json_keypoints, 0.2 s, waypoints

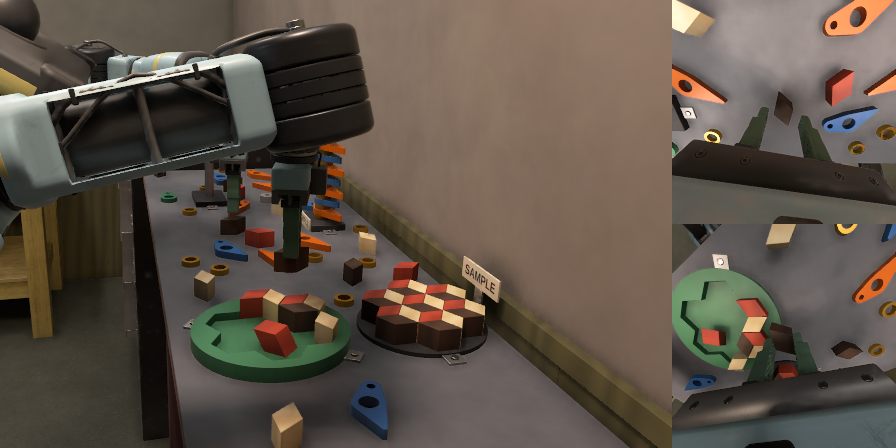R 465 30 96, 1 0 -100, 33 94 1, 26. L 441 381 60, -1 0 -100, -22 -98 0, 43. Base. Camera 245 -817 401, 30 91 -30, 95 -30 5
{"right": {"points": [463.7, 29.6, 215.8, 456.9, 8.2, 95.7, 472.1, 51.7, 95.9]}, "left": {"points": [441.7, 381.1, 180.0, 434.1, 350.7, 60.0, 447.9, 412.1, 60.0]}, "base": [0.0, 0.0, 0.000]}

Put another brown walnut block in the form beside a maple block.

{"right": {"points": [463.2, 3.6, 215.0, 453.4, -15.4, 95.1, 472.7, 22.2, 95.0]}}
